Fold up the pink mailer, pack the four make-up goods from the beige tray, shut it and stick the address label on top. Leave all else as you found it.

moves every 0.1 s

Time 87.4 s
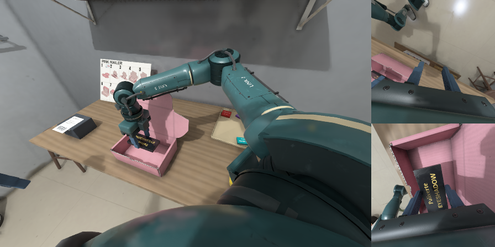C541 R454599336501600500537500593057e526528347 L385584288521597516403519514046e376546206 E460541

R492549504
R498551501
R500540500
R500525500500499500518
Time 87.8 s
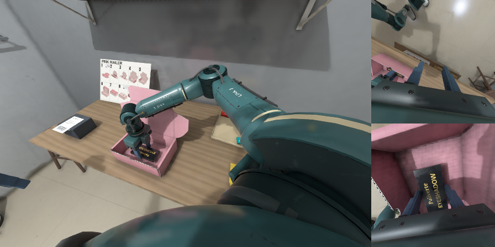C541 R452618337500600500537500593057e522538347 L385584288521597516403519514046e376546205 E460541

R500511500
R500504499500500500500
R500501500
hold
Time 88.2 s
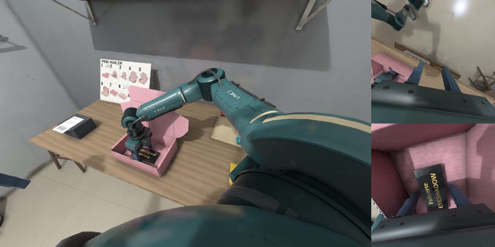C541 R452621337500600500537500593075e521539347 L385584288521597516403519514046e376546206 E460541

hold
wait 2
R500475500
R500450500e507470501
R501440499e511468501
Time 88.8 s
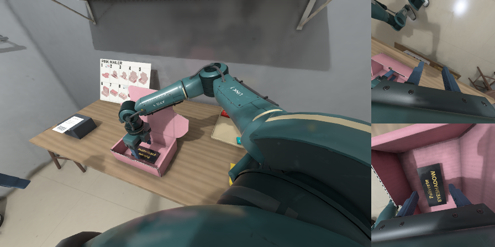C541 R452611337500600500537500593075e523534347 L385584288521597516403519514046e376546205 E460541

R507446496e512473500
R523464490
R540482483500500500503
R553494478
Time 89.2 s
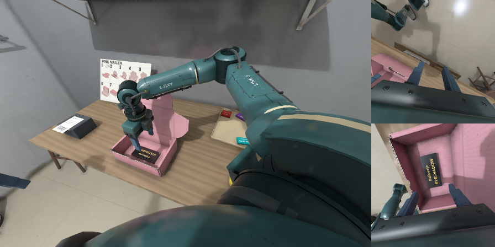C541 R459595334500600500536500593075e534525348 L385584288521596516403519514046e376546206 E460541

R558498476500501500496
R559501476499501499500
R560501479499501499496e555503492
R562501487499503499500
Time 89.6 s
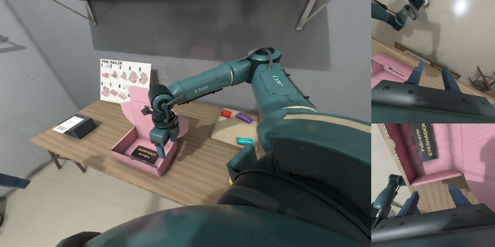C541 R487595324500600501537500593074e557526346 L385584288521596516403519514046e376546206 E460541

R563501498500505499500
R564501510500507499500
R564501520499509499500
R562503527499510499500
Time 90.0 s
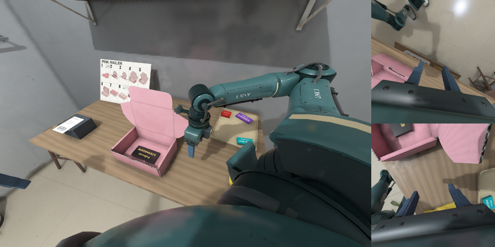C541 R513595327499600500546500589074e588534332 L385585288521596516403519514046e376546205 E460541

R558504532500509499500
R554506538500508499500e537523455
R551508544501507499500
R548509547501507499500
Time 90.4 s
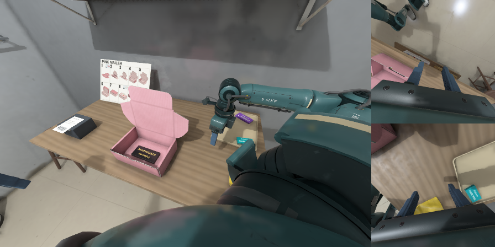C541 R535596343499600500557501582074e605543313 L385584288521596516403519514046e376546206 E460541

R546509548500507498500
R544509549500506498500e503502495
R544509550501506499500e500501500
R545509550501506499500e497500505
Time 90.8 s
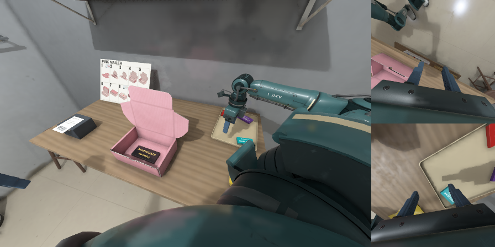C541 R554600363499600500564500577074e607544310 L385584288521597516403519514046e376546206 E460541

R545509549501506499500
R544509548502506499500
R545509549502506499500
R544509549501506499500
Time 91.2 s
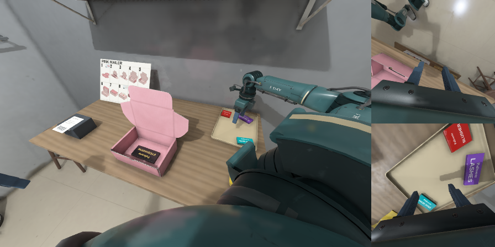C541 R570603381500600501570500572074e604542316 L385584288521597516403519514046e376546206 E460541

R543509548501506499500
R539507543501506498500
R535506538501505498500
R529505531501504499500
